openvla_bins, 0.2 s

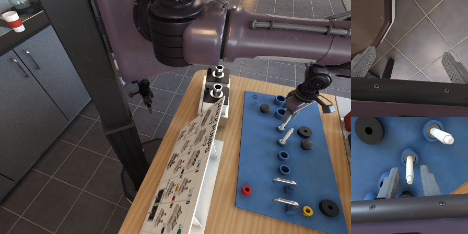R 453 3 755, 3 62 78, -88 39 -28, 34. L -185 -74 1260, 3 62 78, -36 -72 59, 110. Base. Camera 1478, -3 -62 -78

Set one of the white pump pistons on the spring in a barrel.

128 128 128 128 128 128 27 128 128 128 128 128 128 255 128 128 128
